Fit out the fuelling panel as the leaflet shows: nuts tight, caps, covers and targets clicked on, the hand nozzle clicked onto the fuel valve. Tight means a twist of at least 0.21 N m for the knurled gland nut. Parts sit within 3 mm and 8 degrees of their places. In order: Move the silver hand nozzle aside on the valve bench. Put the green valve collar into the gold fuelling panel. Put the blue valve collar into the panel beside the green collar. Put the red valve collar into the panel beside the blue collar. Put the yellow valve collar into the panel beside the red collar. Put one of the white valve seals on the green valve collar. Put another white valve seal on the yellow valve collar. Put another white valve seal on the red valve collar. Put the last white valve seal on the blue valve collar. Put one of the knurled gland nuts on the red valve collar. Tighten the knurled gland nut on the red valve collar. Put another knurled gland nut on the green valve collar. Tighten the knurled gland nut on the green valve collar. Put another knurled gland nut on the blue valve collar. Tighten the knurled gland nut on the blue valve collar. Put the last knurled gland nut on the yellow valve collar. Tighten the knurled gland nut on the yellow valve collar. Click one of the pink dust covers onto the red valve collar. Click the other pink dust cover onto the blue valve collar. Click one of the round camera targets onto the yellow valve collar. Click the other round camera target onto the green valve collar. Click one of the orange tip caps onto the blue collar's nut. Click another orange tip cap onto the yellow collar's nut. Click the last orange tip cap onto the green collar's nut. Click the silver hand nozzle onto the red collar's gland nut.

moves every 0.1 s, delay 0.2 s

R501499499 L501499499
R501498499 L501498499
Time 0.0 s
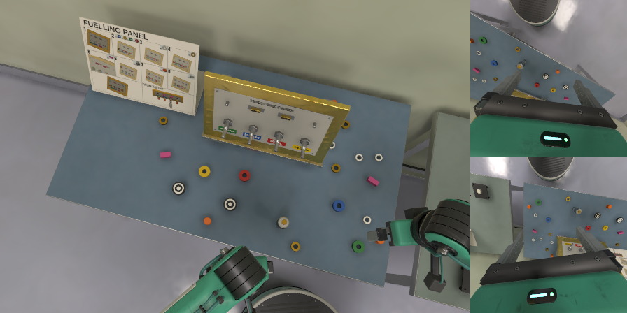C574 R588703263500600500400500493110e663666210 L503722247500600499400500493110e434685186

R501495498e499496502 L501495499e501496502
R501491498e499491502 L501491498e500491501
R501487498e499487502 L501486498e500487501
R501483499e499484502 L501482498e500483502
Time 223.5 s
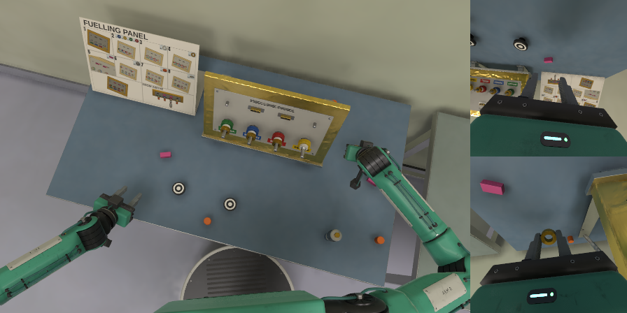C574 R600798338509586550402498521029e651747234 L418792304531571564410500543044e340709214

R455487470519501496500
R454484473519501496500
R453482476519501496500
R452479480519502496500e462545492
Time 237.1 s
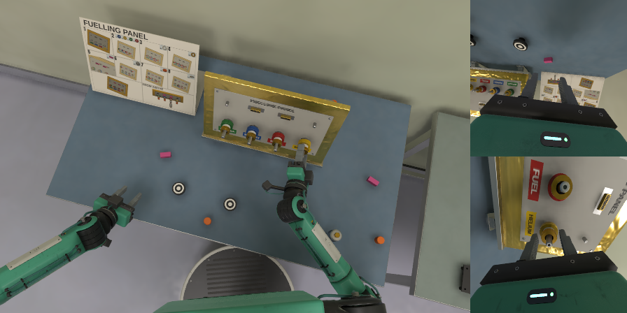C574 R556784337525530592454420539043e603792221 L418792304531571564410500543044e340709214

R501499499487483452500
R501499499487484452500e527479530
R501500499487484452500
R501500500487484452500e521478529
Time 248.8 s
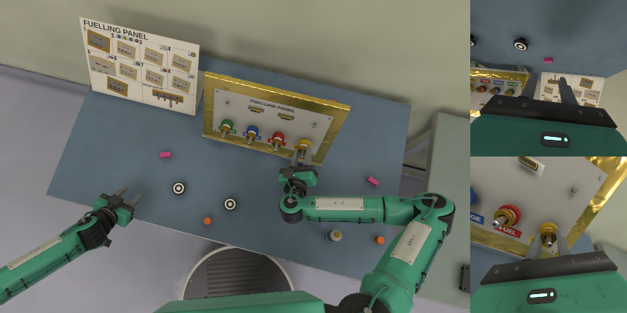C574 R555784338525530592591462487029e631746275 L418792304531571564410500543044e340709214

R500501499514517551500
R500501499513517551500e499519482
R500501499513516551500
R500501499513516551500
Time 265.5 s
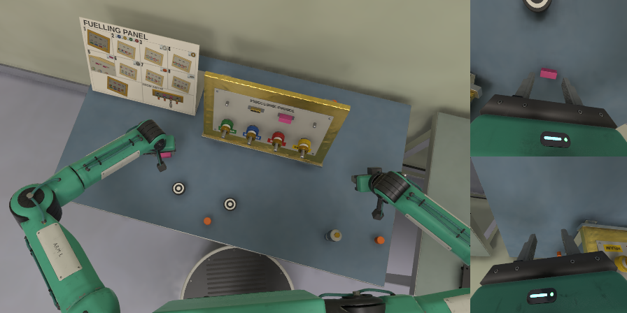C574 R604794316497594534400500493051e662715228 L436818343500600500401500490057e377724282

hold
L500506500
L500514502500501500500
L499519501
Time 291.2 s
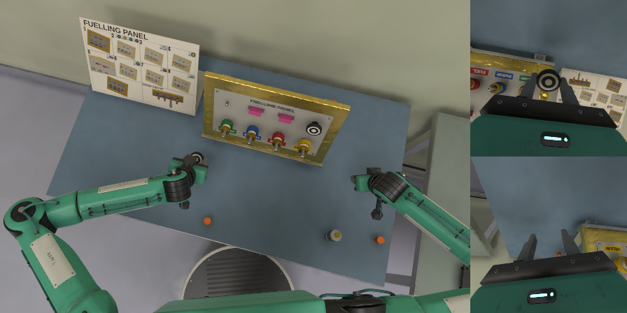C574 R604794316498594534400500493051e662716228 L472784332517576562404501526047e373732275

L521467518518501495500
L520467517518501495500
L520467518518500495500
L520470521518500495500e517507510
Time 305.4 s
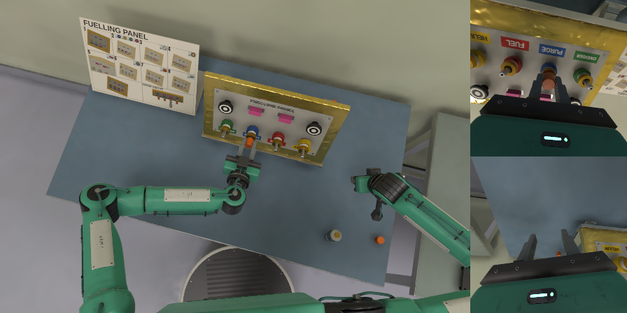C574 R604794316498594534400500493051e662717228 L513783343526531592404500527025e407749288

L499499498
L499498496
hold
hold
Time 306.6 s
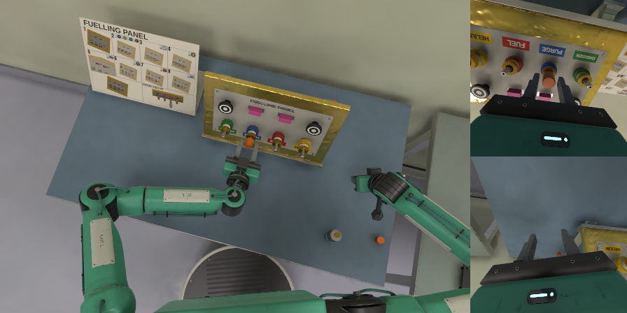C574 R605795314498595532400499495051e663714228 L512782340526531591404500527038e406750287

R518509457493508501497 L462496469496496500500e470497487
R520510454492508501500 L451501475494495500500e462494482
R520510454491507501496e495452506 L447505482494495501500e459492478
R520510454491507501500e494463503 L445507485494495501500e457490475
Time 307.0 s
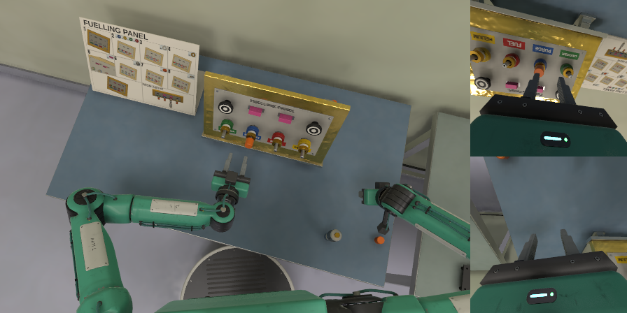C574 R612799298499598522400498506048e663690230 L498781328521537590403502522038e394749282

R521511454492508501500 L446507484494495501500e458488473
R521511454492508500500 L445506484494494500500e458485471
R520511455492508500500 L445506484494494500500e459483469
R518516458492507500500 L445506484494495501500e461481467
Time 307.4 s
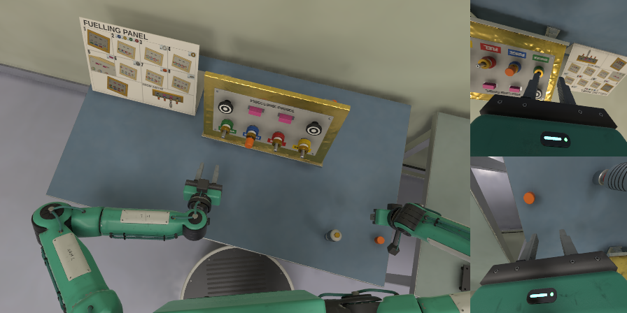C574 R621804279499600510401497517044e660676232 L475784322514545588401502515038e375743270

R515521464493506499500 L445506485494495501500e463479464
R508524478496504499500 L446506485494494501500e465478462
R502522492498502500500 L446506484494494501500e467476460
R500514498 L446506484495495501500e470474458
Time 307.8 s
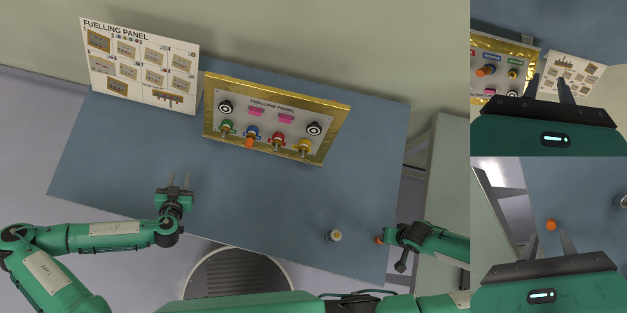C574 R627813265500600501403500526044e661677232 L452787315507553584400502507038e358735255

L446506484495495501500e473473457
L445506484494494501500e477473457
L447506484494494500500e481473458
L458504487495495500500
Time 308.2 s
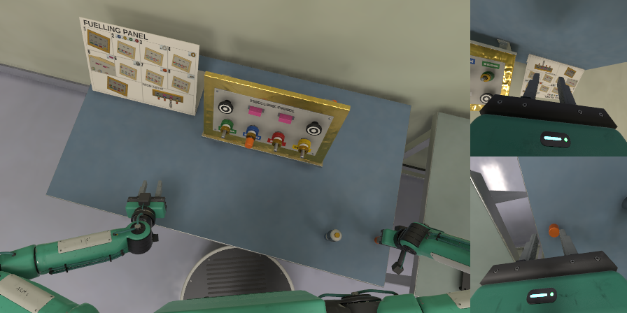C574 R628817265499600500404500526044e662682231 L428790309499560580400501499038e346723236

L471502491497496501500
L485501496498498501500
hold
hold
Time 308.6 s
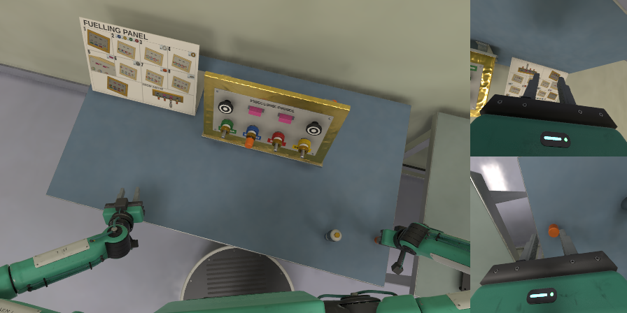C574 R627817265500600500404500526044e662682231 L415791305495564576400500493038e342716225

hold
hold
hold
L500500498
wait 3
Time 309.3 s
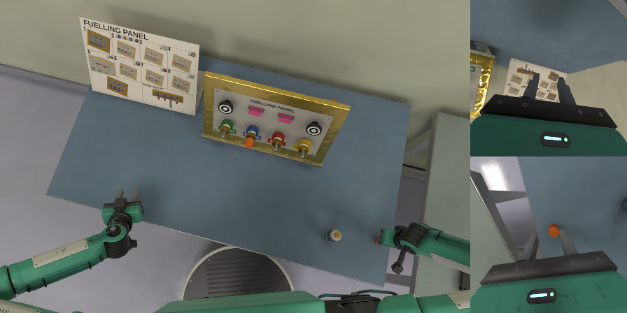C574 R627817265500600500404500526044e662682231 L415791305495565576400500493038e342716225

R495507502
R491514505
R492519504
R497519501
R499515499 L500499499
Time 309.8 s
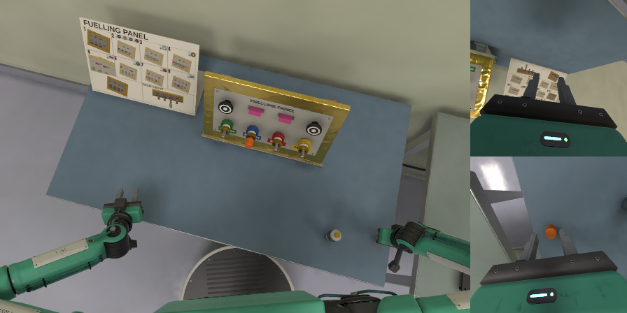C574 R625821266499600500404499526044e663690230 L415791305495565576400500493038e342716225

R500510499
hold
R499501499
hold
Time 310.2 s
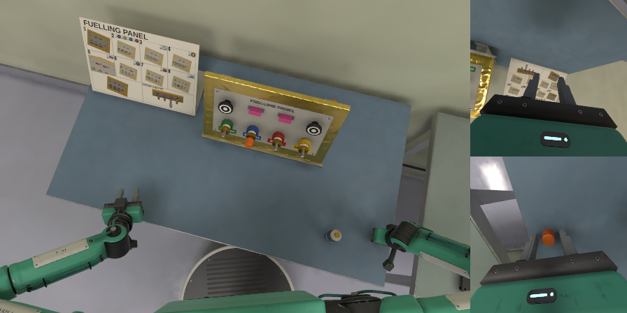C574 R625827267499600500404500526044e663696229 L415791305495565576400500493038e342716225

R500499499500500499460
R500499499500499499460
R499499499500499500465
hold
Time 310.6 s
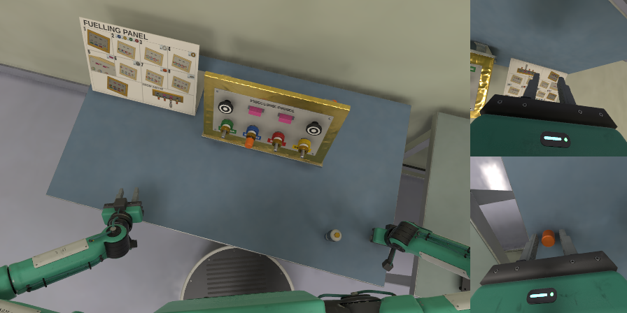C574 R625827267500600499404501526026e664696228 L415791305495565576400500493038e342716225

hold
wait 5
R501499500
hold
hold
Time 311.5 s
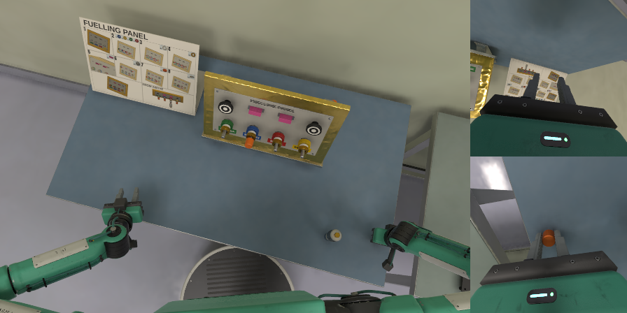C574 R625827267500600499403500526025e664696228 L415791305495565576400500493038e342716225

hold
R500485500502500500500
R498470501504501498500
R488464507508501495500
R476468515511501491500
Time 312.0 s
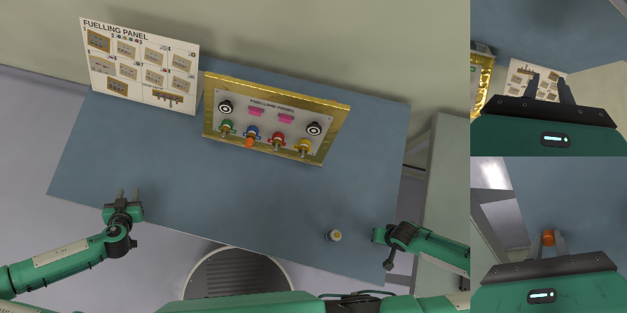C574 R625823267501600501403500526025e663689230 L415791305495565576400500493038e342716225

R469475526514501490500
R466482536516500492500
R465486542518500494500
R466486544519499494500
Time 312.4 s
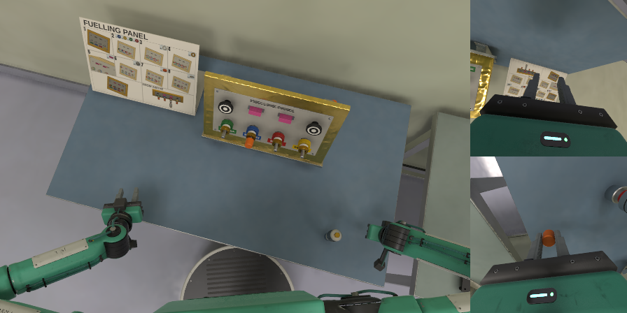C574 R615810275513598518404507528025e663694228 L415791305495565576400500493038e342716225

R466486545519499494500
R464485543518499495500
R463484540519498495500
R462483537519498495500
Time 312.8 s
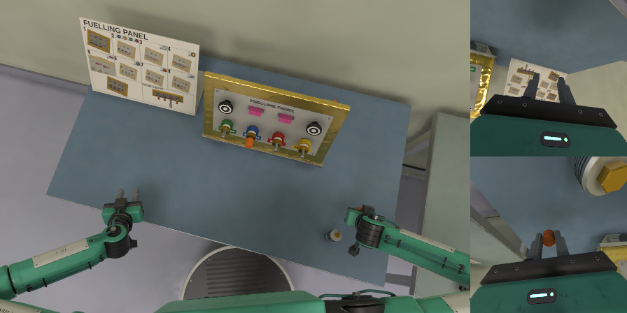C574 R600804295520588543405508529025e661722227 L415791305495565576400500493038e342716225

R460481532519498496500
R458479527519498496500
R455477521519498496500e466554513
R453475515519498497500e464548514
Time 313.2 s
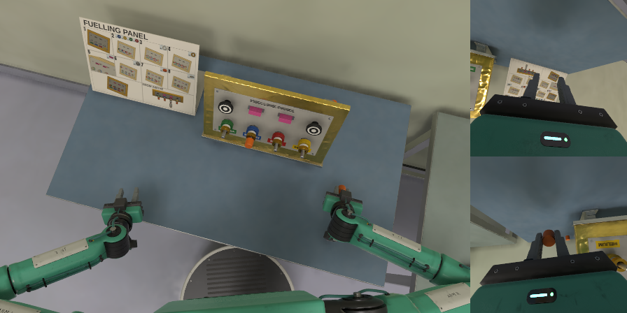C574 R584796310524572565404506529025e650749231 L415791305495565576400500493038e342716225

R452472509519498498500e462544513
R452472504519498499500e461541512
R453473503519498499500e460536513
R459476505518498499500e464528513
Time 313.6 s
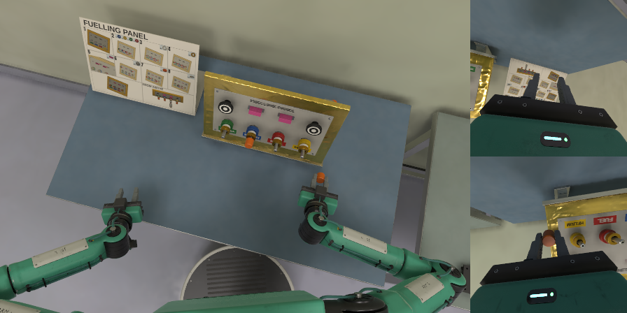C574 R564786316525550583404502528025e634769236 L415791305495565576400500493038e342716225

R478487513512499499500e479514511
R497500519506500499500e494502508
R505503514
R504501505
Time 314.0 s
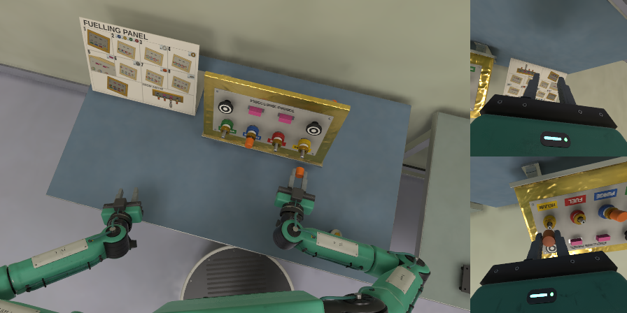C574 R551778321525531592404498527025e624776241 L415791305495565576400500493038e342716225

R501500499
hold
hold
hold
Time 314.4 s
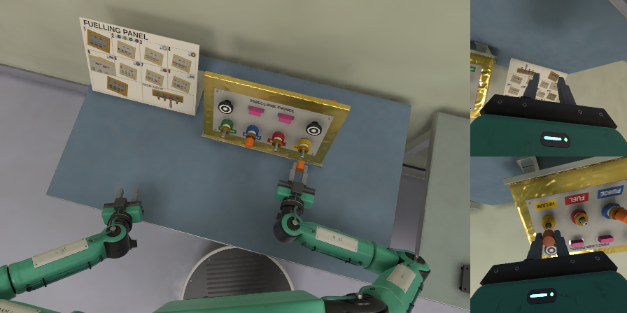C574 R552779323525530592404498527025e624776241 L415791305495565576400500493038e342716225

R502500499
R502500499
hold
hold
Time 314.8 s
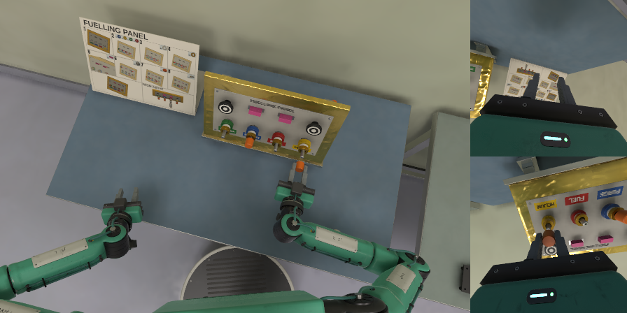C574 R552779323525530592404498527025e625776241 L415791305495565576400500493038e342716225

R503501505
R505503510
R505503511500499500500
R504503509
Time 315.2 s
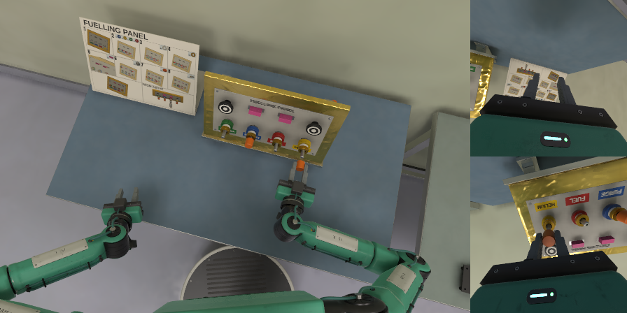C574 R553780326525530592404498527025e625775242 L415791305495565576400500493038e342716225

R503502508
R503502508
R504503511
R505504513
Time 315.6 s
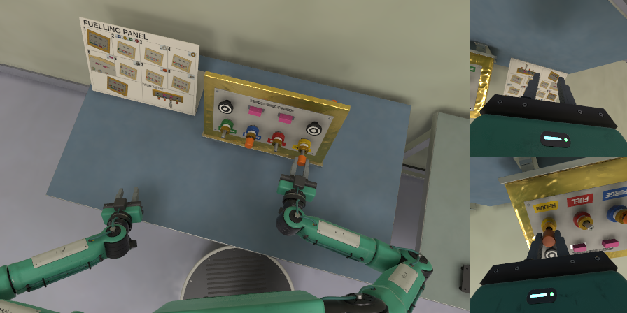C574 R554781330524530592403498526025e626774243 L415791305495565576400500493038e342716225

R505504512e500497508
R505503511
R505503512
hold
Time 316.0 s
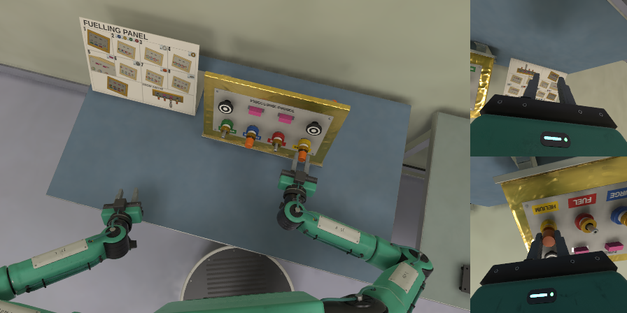C574 R554782333524530592403498526025e626773244 L415791305495564576400500493038e342716225

hold
R504502506
R503500501
R502499498
